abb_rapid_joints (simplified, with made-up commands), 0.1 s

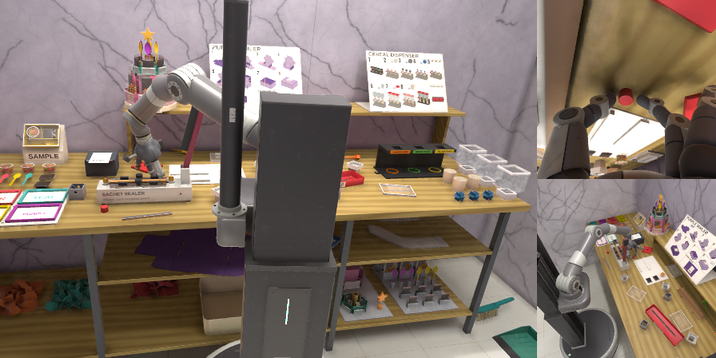R joints -57 63 -19 63 -16 65 -5, 594 462 27, 19 -19 -96, 82 57 5, 34, tips 0 -30 176, 30 123 159, 0 28 178, -30 125 157. Torso joints 734. Base. Camera -1008 149 739, 91 -8 -40, -6 -100 7
MoveAbsJ [-56.6,63.3,-18.8,63.2,-15.9,65.2,-5.3], v10, fine, tool0;
g_MoveTo 34.4;
Set_thumb [0.0,-30.1,176.0];
Set_index [30.3,122.7,158.8];
Set_middle [0.0,27.7,177.9];
Set_ring [-30.3,124.7,156.7];
Set_torso [733.9];
Set_base [0.0,0.0,0.0];

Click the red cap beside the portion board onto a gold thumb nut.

MoveAbsJ [-56.6,63.2,-18.8,63.3,-15.9,65.0,-5.2], v10, fine, tool0;
g_MoveTo 31.8;
Set_thumb [0.0,-27.5,176.0];
Set_index [30.3,125.0,156.7];
Set_middle [0.0,25.2,177.8];
Set_ring [-30.3,125.4,156.5];
